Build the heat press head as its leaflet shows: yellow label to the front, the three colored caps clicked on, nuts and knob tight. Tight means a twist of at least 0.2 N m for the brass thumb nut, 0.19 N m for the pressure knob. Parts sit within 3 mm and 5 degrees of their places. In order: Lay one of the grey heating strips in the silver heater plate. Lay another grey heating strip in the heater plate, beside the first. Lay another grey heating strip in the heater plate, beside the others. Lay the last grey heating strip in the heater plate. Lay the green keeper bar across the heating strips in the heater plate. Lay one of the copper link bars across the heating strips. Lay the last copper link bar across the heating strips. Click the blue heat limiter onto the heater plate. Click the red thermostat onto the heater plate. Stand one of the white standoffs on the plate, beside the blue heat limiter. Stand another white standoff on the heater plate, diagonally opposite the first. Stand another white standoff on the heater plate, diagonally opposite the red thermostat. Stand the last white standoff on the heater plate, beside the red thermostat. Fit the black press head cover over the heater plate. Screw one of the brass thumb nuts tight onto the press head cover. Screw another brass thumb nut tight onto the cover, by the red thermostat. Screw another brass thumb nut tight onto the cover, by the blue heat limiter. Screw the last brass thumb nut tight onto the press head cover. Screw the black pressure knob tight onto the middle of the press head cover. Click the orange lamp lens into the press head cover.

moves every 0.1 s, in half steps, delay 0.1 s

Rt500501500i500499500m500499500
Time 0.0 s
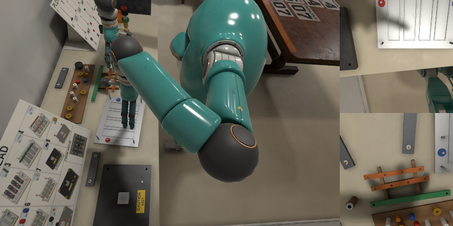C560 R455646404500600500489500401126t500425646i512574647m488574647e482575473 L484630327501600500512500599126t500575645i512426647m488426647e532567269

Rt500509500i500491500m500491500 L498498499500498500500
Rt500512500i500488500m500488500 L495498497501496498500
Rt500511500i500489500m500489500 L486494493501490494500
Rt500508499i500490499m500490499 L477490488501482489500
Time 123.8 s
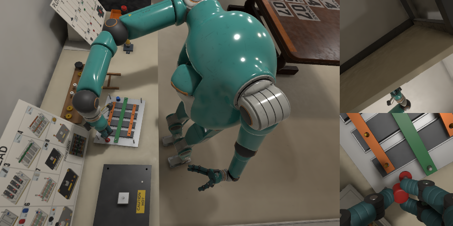C560 R450678318500600499584500446004t500490644i512512646m488511645e462611392 L562734286402484487520442421126t500575645i512426647m488426647e605672309

R502530496
hold
R500502500
R500500500499502502500
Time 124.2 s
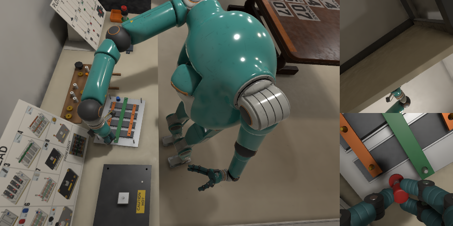C560 R452685316500600499584499446004t500490644i512512646m488511645e464614390 L562734286402484487520442421126t500575645i512426647m488426647e605672309

hold
R499500502500500500500
hold
hold
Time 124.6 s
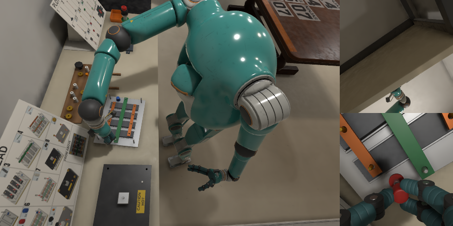C560 R452685316500600499584500445004t500490644i512512646m488511645e464614390 L562734286402484487520442421126t500575645i512426647m488426647e605672309

R498502504499500497500
R496504507498500495500
R496508507497500494500
R498510504497500494500
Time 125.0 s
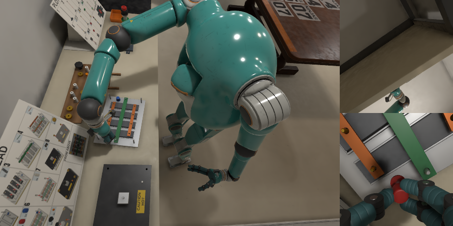C560 R451685317501600498584498445004t500490644i512512646m488511645e464615391 L562734286402484487520442421126t500575645i512426647m488426647e605672309

R499512502
R500510500
R502512501
R500512500
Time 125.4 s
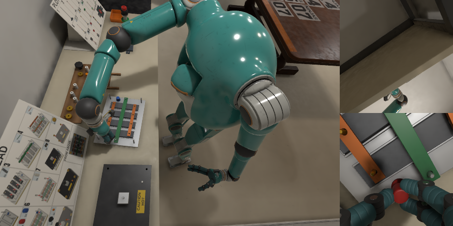C560 R451687318504600497583495445004t500490644i512512646m488511645e464616392 L562734286402484487520442421126t500575645i512426647m488426647e605672309

R500516500
R500516500
R500518500
R499520502
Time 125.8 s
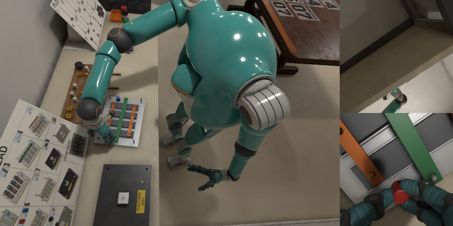C560 R451689317504600497583495445004t500490644i512512645m488511645e464617391 L562734286402484487520442421126t500575645i512426647m488426647e605672309

R501522503t500524485i500481491
hold
hold
R499520502
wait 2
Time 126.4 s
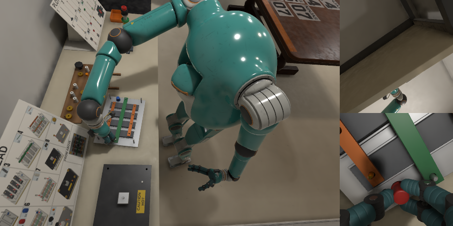C560 R451690317504600496584494445004t500491643i512513645m488511645e465617391 L562734286402484487520442421126t500575645i512426647m488426647e605672309

R501512503
R501504503
R499498502
R500494500
R500492500
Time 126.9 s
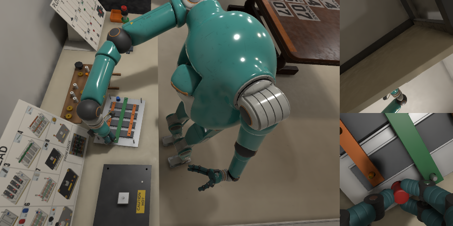C560 R451689317505600497584494445004t500491643i512513645m488511645e464617392 L562734286402484487520442421126t500575645i512426647m488426647e605672309

hold
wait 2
Rt500512494i500489496m500490496
Rt500500499i500499500m500499500
Rt500499500i500501500m500501500
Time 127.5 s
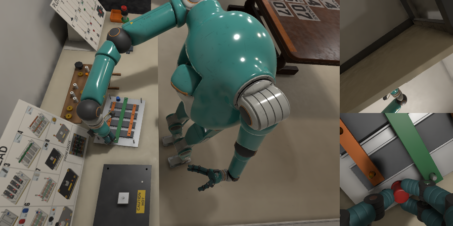C560 R451689317504600497584495445005t500490644i512513646m488512646e464617392 L562734286402484487520442421126t500575645i512426647m488426647e605672309

Rt500498500i500502500m500502500
Rt500497500i500503499m500503499
Rt500497500m500503499
Ri500502499
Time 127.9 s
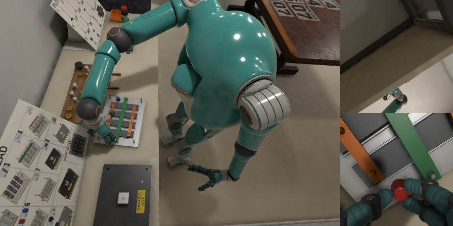C560 R451688317504600497583495445013t500486644i512517646m488516646e464616392 L562734286402484487520442421126t500575645i512426647m488426647e605672309

hold
Rt500498500
Rt500496501i500500501m500502501
R502494501t500496501i500500501
R502478501t500496501i500501501m500502501
R495462504500494500500
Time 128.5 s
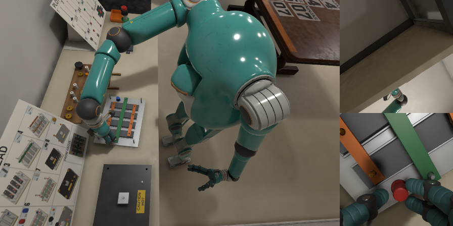C560 R451687318504600497583495445018t500482645i512518646m488518646e464616392 L562734286402484487520442421126t500575645i512426647m488426647e605672309

R491452513500484500500
R482454527500474500500
R469462543500468500500
R458474555502464501500
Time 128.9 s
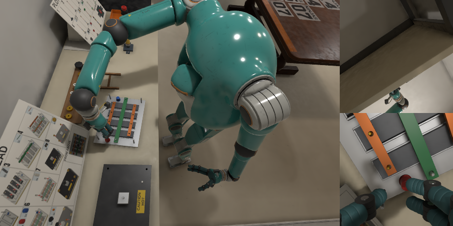C560 R448678322504600497591495458021t500481645i512519646m488518646e461611395 L562734286402484487520442421126t500575645i512426647m488426647e605672309

R455484560502462501500
R454492564500462500500
R454498564500462500500
R451500565502462501500
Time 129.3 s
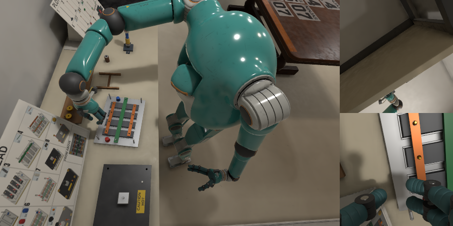C560 R438674335504600499599496485021t500481645i512519646m488518646e457608406 L562734286402484487520442421126t500575645i512426647m488426647e605672309

R452500563502462501500
R452500563499462502500
R454500564499462502500
R454500564501464503500
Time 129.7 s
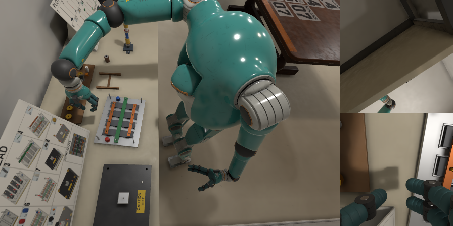C560 R428674349503600500599497513021t500481645i512519646m488518646e455607416 L562734286402484487520442421126t500575645i512426647m488426647e605672309

R454500564501464503500
R452500563500462500500
R452500563500462500500
R454500564499462502500
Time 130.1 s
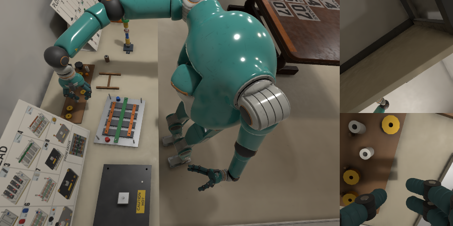C560 R416674364502600501590498543021t500481645i512519646m488518646e455605426 L562734286402484487520442421126t500575645i512426647m488426647e605672309

R454500564499462502500
R454500564499462502500
R452500563499462502500
R454500559499464502500
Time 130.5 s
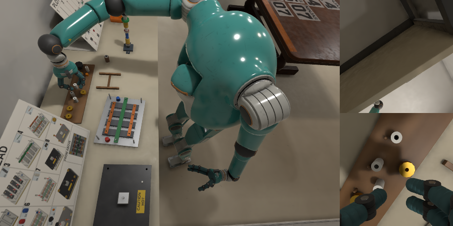C560 R407674376501600500577499564021t500481645i512519646m488518646e455604431 L562734286402484487520442421126t500575645i512426647m488426647e605672309

R460502551499468502500
R471508539499476502500
R484516523502486501500
R493516510502494501500
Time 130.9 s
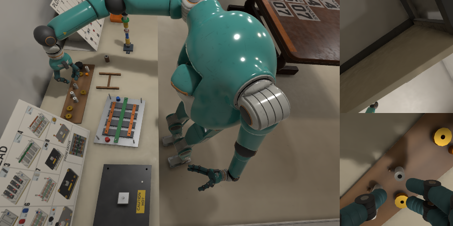C560 R399676386500600499562500579021t500481645i512519646m488518646e455604434 L562734286402484487520442421126t500575645i512426647m488426647e605672309

R498510504
hold
R500500500500500500500
hold
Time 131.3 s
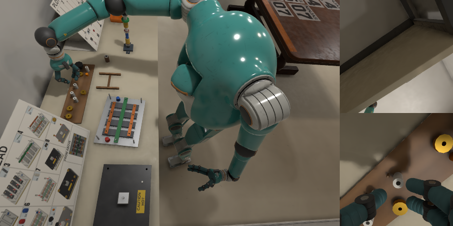C560 R399677387500600500560500580021t500481645i512519646m488518646e455605434 L562734286402484487520442421126t500575645i512426647m488426647e605672309

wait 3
R500502500
R501512498
R501524498
R500536500
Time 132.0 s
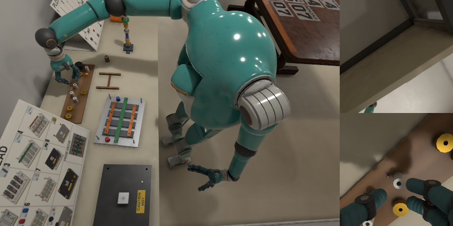C560 R399680387500600500560500580021t500481645i512519646m488518646e455607433 L562734286402484487520442421126t500575645i512426647m488426647e605672309

R500540500
R502536501500498500500
R500524500
R500512500
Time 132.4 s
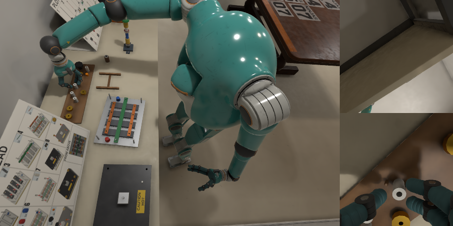C560 R399687387500600500560500580021t500481645i512519646m488518646e456611432 L562734286402484487520442421126t500575645i512426647m488426647e605672309

hold
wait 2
Rt500504500i500496500m500495500
hold
Ri500496500
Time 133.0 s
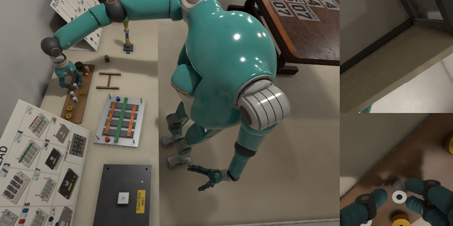C560 R399688387500600500560500580016t500483645i512516646m488516647e456611432 L562734286402484487520442421126t500575645i512426647m488426647e605672309

Rt500504500i500496500m500495500
Ri500496500m500495500
Rt500504500i500496500m500495500
Rt500504500i500496500m500495500
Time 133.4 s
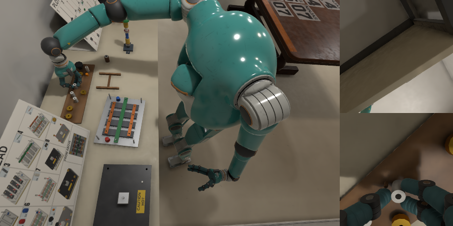C560 R399688387500600500560500580008t500486645i512513646m488511647e456611432 L562734286402484487520442421126t500575645i512426647m488426647e605672309

Rt500499500i500495500m500500499
Rt500501500i500499500m500498499
Rt500504498i500498498m500496498
Rt500508497i500497498m500494498
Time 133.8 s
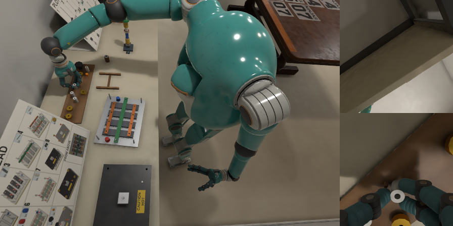C560 R399688387500600500560500580007t500486646i512511647m488510646e456611432 L562734286402484487520442421126t500575645i512426647m488426647e605672309

Rt500506498i500498499m500496499
R500494500i500497499
R500480500
R504462497500496500500m500495498
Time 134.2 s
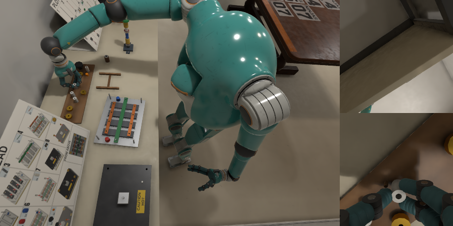C560 R399686387500600500559500580005t500488645i512511646m488510647e456610432 L562734286402484487520442421126t500575645i512426647m488426647e605672309

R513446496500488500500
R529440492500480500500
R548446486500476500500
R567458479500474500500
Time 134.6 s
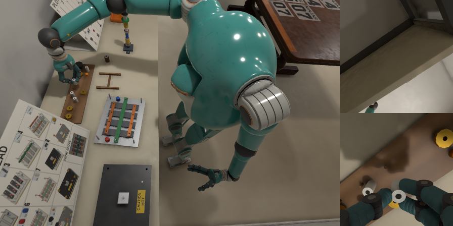C560 R403675385500600500551500586005t500488645i512511646m488510647e456605437 L562734286402484487520442421126t500575645i512426647m488426647e605672309

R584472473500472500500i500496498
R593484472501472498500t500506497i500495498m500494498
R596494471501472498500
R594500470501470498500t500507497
